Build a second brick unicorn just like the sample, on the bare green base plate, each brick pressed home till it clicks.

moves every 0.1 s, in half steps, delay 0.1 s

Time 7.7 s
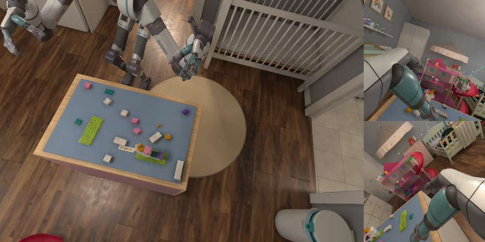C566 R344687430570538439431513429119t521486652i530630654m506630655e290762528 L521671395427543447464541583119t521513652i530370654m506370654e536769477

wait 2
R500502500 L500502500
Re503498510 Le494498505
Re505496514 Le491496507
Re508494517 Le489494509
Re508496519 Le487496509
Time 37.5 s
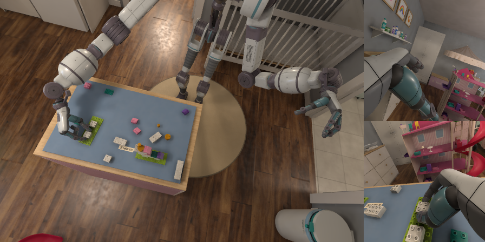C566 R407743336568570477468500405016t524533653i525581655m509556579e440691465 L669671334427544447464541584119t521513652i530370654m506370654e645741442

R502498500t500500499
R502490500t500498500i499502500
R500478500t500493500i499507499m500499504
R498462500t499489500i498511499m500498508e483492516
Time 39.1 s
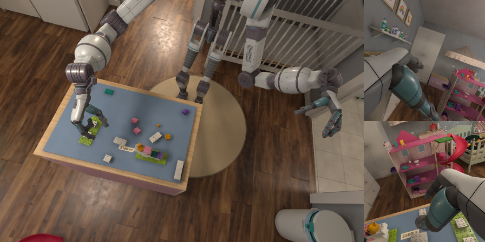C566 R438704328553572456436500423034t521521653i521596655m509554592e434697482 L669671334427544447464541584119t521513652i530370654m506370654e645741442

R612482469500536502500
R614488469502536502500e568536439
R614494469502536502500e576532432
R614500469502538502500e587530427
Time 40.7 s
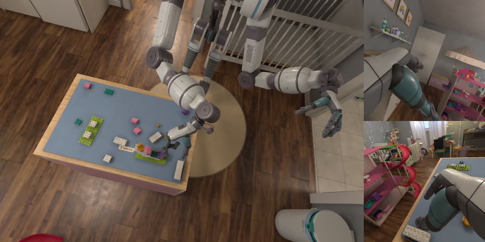C566 R524717304492576435401499511034t521521653i521596655m509554593e500702431 L669671334427544447464541584119t521513652i530370654m506370654e645741442

R531570491502510498500e515466472
R512554497e500474482
R504540500e493480489
R498520500502500500500e493488493
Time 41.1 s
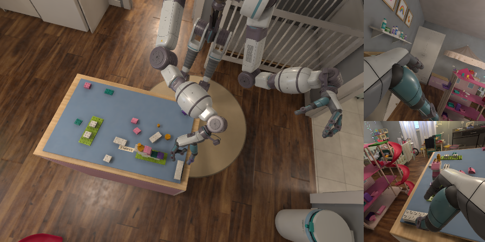C566 R532733302486576437402499520034t521521653i521596655m509554593e504694425 L669671334427544447464541584119t521513652i530370654m506370654e645741442

R500508500
hold
hold
hold
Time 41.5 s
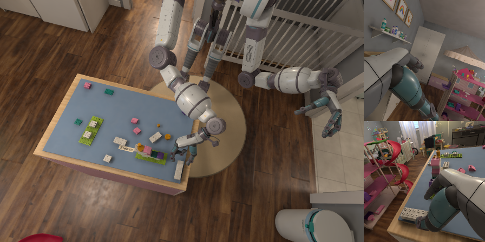C566 R532734302486577437402499520034t521521653i521596655m509554593e504693424 L669671334427544447464541584119t521513652i530370654m506370654e645741442

hold
R499516490500500498500t500503501i500496500e501490492
R498530478t500504501i500495500e505478485
R497540468502498498500t500504500i501495500e512470479
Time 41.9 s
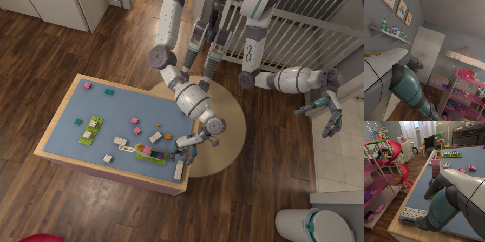C566 R532736301487577437402500520031t521522653i521594655m509554593e504691422 L669671334427544447464541584119t521513652i530370654m506370654e645741442

R497540468i500497500e516470480
R496534474502498498500t500510498i501490498m500500497e517476484
R496522482t500501500i500499500m499500500e513482489
R495510490t500504500i500496500m500500499
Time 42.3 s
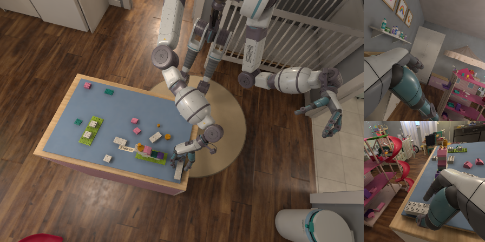C566 R531744295488578438402501519020t522529652i523585654m509554591e508686419 L669671334427544447464541584119t521513652i530370654m506370654e645741442

R500504496t500497501i500504501m500500501
Ri500503500
hold
hold
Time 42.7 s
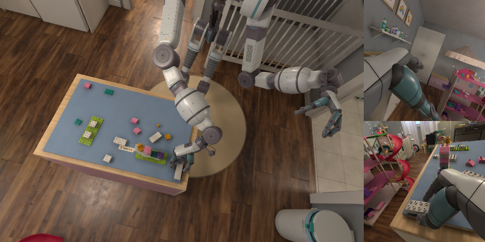C566 R531745294489578438402501519023t521528653i523588655m509554592e508686419 L669671334427544447464541584119t521513652i530370654m506370654e645741442

Rt500499500
Rt500504500i500497500
Rt500506500i500496500
hold
Rt500505500i500496500
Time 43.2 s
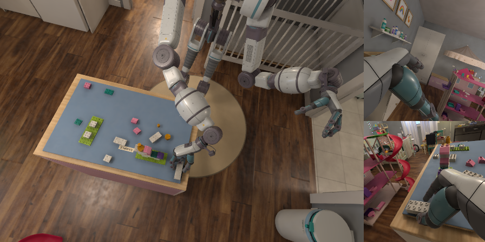C566 R531745294489578438402501519018t522531653i523587654m509554592e508686419 L669671334427544447464541584119t521513652i530370654m506370654e645741442

Rt500504500i500496500
Rt500504500
Rt500501500i500499500
Rt500505499i501495499m500500499
Rt500509497i501491498m500499496
